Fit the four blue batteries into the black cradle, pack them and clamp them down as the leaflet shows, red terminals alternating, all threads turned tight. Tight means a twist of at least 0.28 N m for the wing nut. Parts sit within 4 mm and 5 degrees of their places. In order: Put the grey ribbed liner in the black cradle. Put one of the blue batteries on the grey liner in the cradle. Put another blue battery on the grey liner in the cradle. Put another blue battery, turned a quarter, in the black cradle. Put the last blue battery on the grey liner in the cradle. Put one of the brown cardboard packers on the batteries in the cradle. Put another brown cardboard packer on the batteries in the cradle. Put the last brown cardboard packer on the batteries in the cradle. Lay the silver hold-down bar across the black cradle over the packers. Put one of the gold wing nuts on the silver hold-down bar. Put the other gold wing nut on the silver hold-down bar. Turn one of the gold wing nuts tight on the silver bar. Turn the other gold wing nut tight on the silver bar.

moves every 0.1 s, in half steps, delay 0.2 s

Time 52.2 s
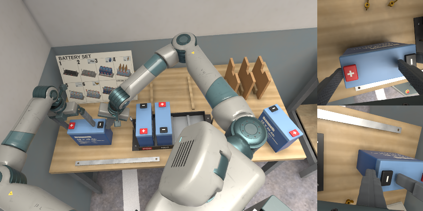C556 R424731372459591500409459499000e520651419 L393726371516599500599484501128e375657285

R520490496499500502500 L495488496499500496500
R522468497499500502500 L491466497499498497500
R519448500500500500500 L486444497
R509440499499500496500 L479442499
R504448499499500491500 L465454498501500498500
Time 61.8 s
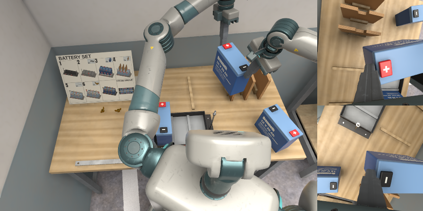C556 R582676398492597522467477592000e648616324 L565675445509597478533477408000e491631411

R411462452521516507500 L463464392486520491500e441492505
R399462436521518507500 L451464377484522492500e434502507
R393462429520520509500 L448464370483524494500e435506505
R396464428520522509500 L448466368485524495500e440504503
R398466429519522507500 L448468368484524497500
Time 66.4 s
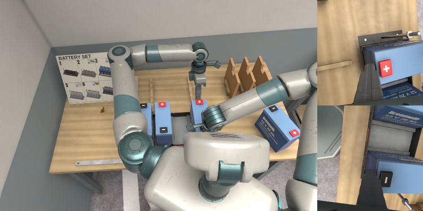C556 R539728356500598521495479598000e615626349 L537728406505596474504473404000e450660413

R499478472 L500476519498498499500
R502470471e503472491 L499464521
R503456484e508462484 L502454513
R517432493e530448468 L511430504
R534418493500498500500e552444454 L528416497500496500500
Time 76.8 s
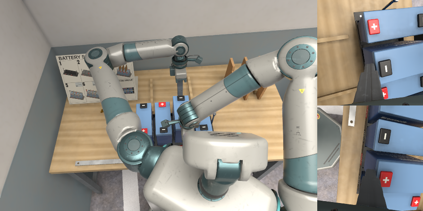C556 R515717355498597523497477597000e582598342 L514717405502597476503476403000e429655406

R501476534 L502486463
R501482534 L502490463484502499500
R501488534 L504496463
R500494536 L504502463
R500498536 L504506463
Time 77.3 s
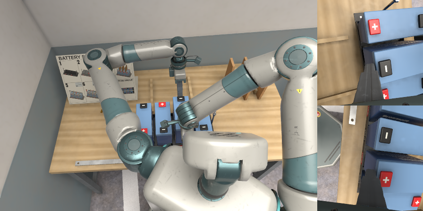C556 R516719355500598522496478597000e581599343 L513719405504597475504475403000e428656405

R500498536e499514508 L504508463
R501494534e506520513 L504504463
R501492534e510524514 L504500463
R500490536 L504498463
R500492536 L502500463
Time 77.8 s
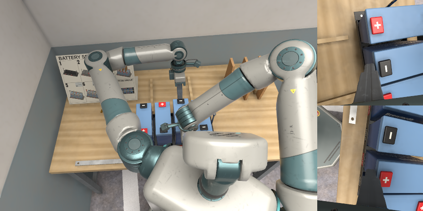C556 R516725355500598522496478597000e581605346 L514724405504597475504475403000e428659405

R500492536e501510504 L502502463
R501492534e504514508 L502500463
R500486536e505508504 L504494463
Re504502501
hold
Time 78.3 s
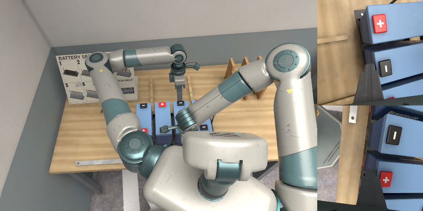C556 R515728355500597523496477597000e581610349 L513728405505597475503475403000e427660405

hold
hold
R500482517508500501500 L503490480491502501500
R498482499502500501500 L499488497498500499500
R499482485502500501500 L498484512
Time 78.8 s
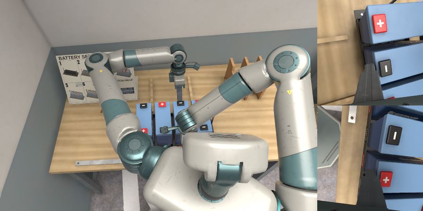C556 R515728355500597523496477597000e582611349 L513728405504597475503475403000e428661405

R496478473504500501500 L497478522498498499500
R499474472 L497468522
R499466485 L498456512
R500452494 L499434504
R501440496500500500500e513482487 L500418500e504462501
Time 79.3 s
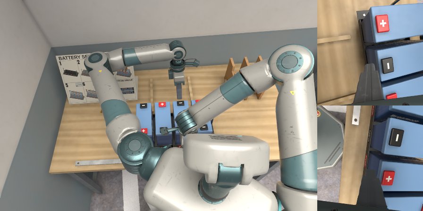C556 R515724352500597523496477597000e582608348 L513723408505597475504474403000e427659405

R501442496e517466481 L501420498
R501452496 L501436496
R501470498 L499462496
L501480498
hold
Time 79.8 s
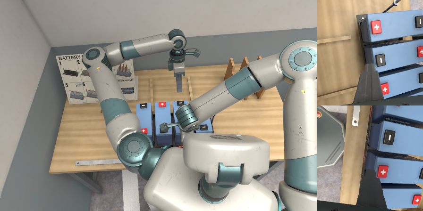C556 R515714352500597523496477597000e585602344 L513710409505597475504474403000e428653405

L501494498
hold
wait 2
R501498496
R504498495 L504498495
R506498494 L506496496
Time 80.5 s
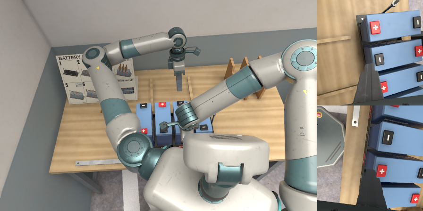C556 R515714352500597523496477597000e586602344 L513709409505597474504474403000e428653405

hold
R503498497 L503496497
hold
hold
B500500501
B500498508
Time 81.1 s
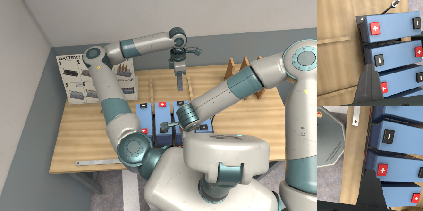C556 R516714351500597523496477597000e586602344 L513709409505597474504474403000e428653406

B499494520
B498490532
B498486543
B498483552
B498480561
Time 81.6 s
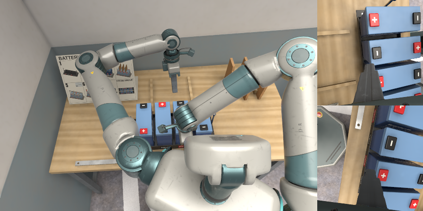C556 R511714348498597523487477597000e582602348 L503709405507597475513474404000e419653394

B498479568
B498477573
B497477575
B497476576
B498477575
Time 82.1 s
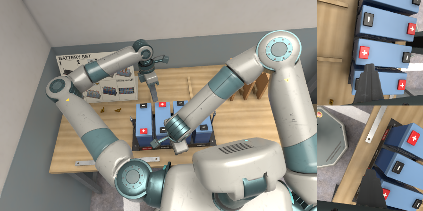C556 R500714338492597521462477590000e568602355 L478709391513597478537474411000e399653358

B498478571
B498480565
B498482558
B498484550
B498488539
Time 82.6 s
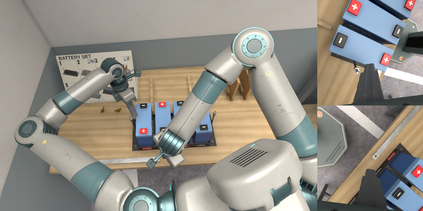C556 R492714325487597519440477577000e554602360 L457709370519597482559474423000e389653319

B498492527
B499495515
hold
hold
hold
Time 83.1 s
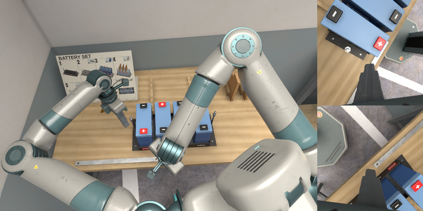C556 R490714320485597518434477571000e548602360 L451709361520597484566474429000e388653304

hold
hold
R514498513499508502500
R527496533497516501500
R546496558495526502500
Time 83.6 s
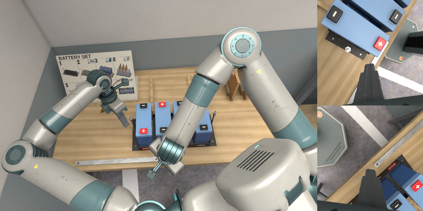C556 R490714320485597518434477572000e549602360 L451709362520597484566474429000e388653304

R558494577492534504500
R569494589490540505500
R571492594490544505510e615504554
R575492596490546503507e617504549
R573492595490546503509e615506540
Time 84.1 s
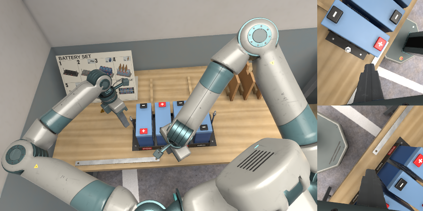C556 R501713336487598515454480587000e567602371 L451709362520597484566474429000e388653304

R574492598490546503500e617510536
R574494598492546504505
R574492598493546502500 L503498499
R574492598493546502500
R574492598493546502500
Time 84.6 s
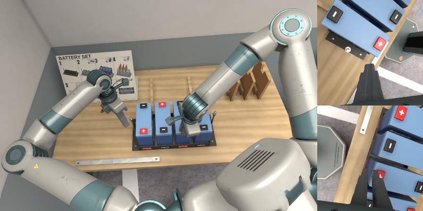C556 R516712356489599512486486598010e592604378 L451709362520597484566474429000e388653304

R574492598493546502505e603514508
R574494598493546502500
R574492598493546502500
R574494598493546502500
R574494598494546500505
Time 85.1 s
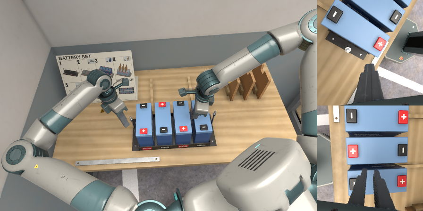C556 R531710377491599510519492598015e614607380 L451709362520597484566474429000e388653304

R574496598494546500500
R574496598494548500500e559518495
R574498598494548500500
R574500598496546501505
R574502598496546499500
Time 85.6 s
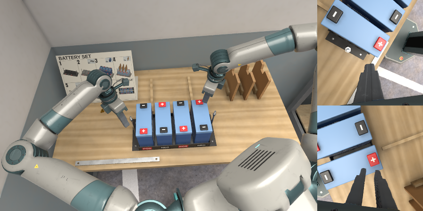C556 R546710398493600507551498586020e629611379 L451709362520597484566474429000e388653304

R574504598496546499500
R574504598496546499500
R574504598496546499505
R572504597496546499500e511522506
R574506598496548499500e503524510
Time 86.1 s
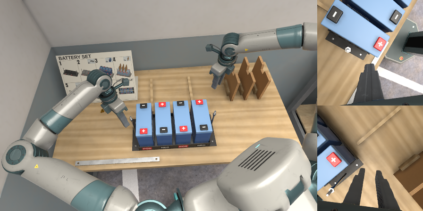C556 R561711419496600505576500565030e637617379 L451709362520597484566474429000e388653304

R572506597496546499500e502536513
R572504597496546499505e502548518
R572506597496546499500
R574506598497546497500
R573506595497546497500
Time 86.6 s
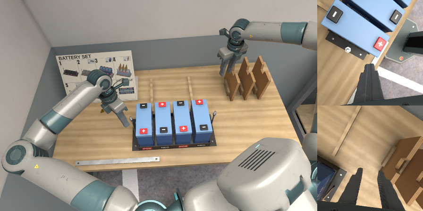C556 R576712440497600502593502536035e638624382 L451709362520597484566474429000e388653304

R567504589497544497507
R554502571499536497500
R541502552501526498500
R526500530
R512498515503508499500
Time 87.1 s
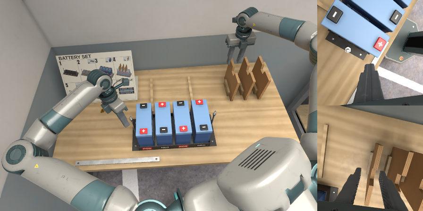C556 R588713457499600499600501508042e633631385 L451709362520597484566474429000e388653304

hold
hold
R501498498501500498500
hold
hold
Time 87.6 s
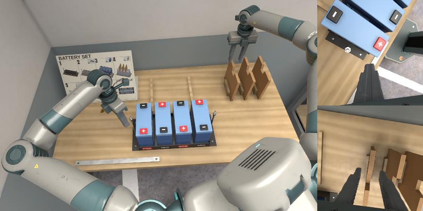C556 R590713459499600500600501504042e632631386 L451709362520597484566474429000e388653304

R503514497
R505530498
R505552498
R505562498500500500490
R503560497
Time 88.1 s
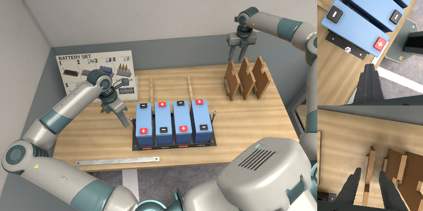C556 R590718459500600500600500504042e632633386 L451709362520597484566474429000e388653304

R501548496
R501528496
R501512498
hold
hold
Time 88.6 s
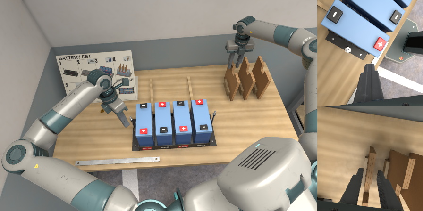C556 R590727459500600500600500504032e632638387 L451709362520597484566474429000e388653304

R501498498500500500477
hold
R501498496
hold
hold
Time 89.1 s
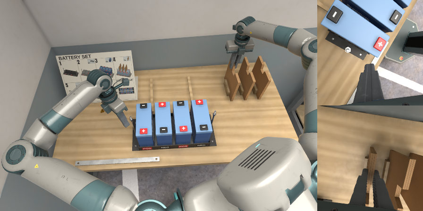C556 R590727459500600500600500504012e632638387 L451709362520597484566474429000e388653304

R501498498500500500497
R501498498500500500505
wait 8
R501478496
R499454496
R497418497
R494390494e489448490
R478376484e484436486
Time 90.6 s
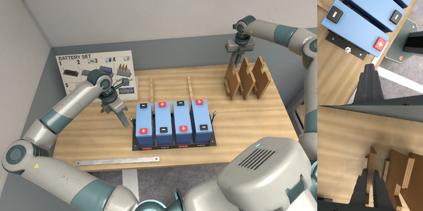C556 R590723459500600500600500504012e633635387 L451709362520597484566474429000e388653304

R459374471
R435388454
R418402444
R406412436
R402416434
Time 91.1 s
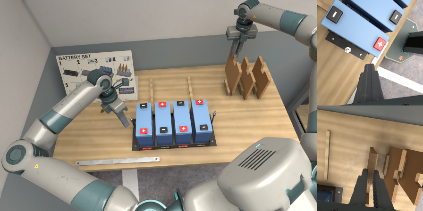C556 R583699454500600500600500504012e630621383 L451709362520597484566474429000e388653304

R401418432
R399422431e445448487
R396430428
R392442427
R389462424
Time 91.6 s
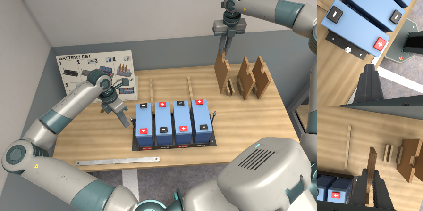C556 R562683441500600500600500504012e621609380 L451709362520597484566474429000e388653304

R385476422
R383490422
R381494421e420480493
R382496419e414482492
R382498419e411484488
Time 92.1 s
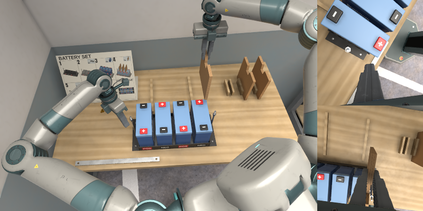C556 R538676425501600500600499504012e607603378 L451709362520597484566474429000e388653304

R382500419
R381498421
R381498421
R384498420
R384498420
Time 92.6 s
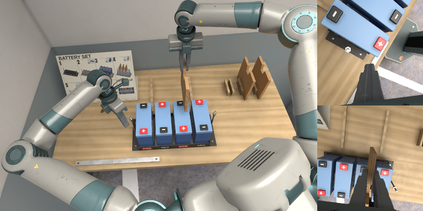C556 R512676409501600500600499504012e588599375 L451709362520597484566474429000e388653304

R384498420
R389506424
R399518431
R427528449
R456534468
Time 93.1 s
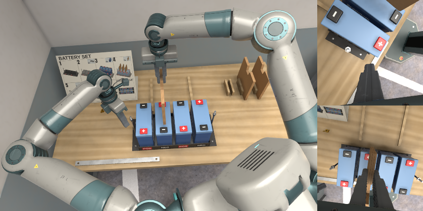C556 R488677393501600500600499504012e567600369 L451709362520597484566474429000e388653304

R482526483
R496514492
hold
hold
hold
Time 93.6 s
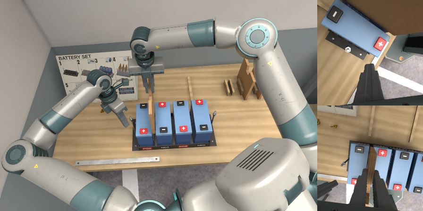C556 R480682388500600500600500504012e562602369 L451709362520597484566474429000e388653304

hold
R502504501
R502510501
R502516501
R503520499e489510502
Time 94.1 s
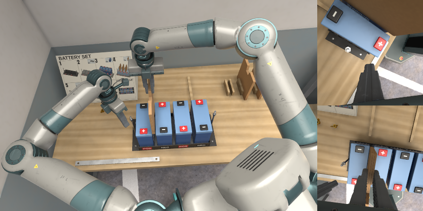C556 R479683388500600500600500504012e562603369 L451709362520597484566474429000e388653304

R501528498
R501538498
R503560499
R504582499
R505600498
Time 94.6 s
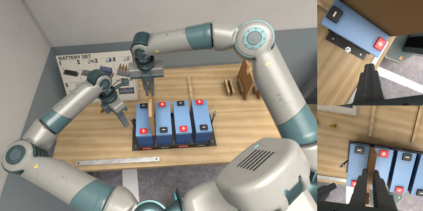C556 R479689388500600500600500504012e561605370 L451709362520597484566474429000e388653304

R503606497
R503596497
R503580497
R503560497
R503544497
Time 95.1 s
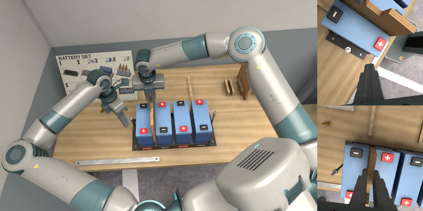C556 R479709388500600500600500504012e559615374 L451709362520597484566474429000e388653304

R503536499
R503534499
R503532499
R501528498
R503518497
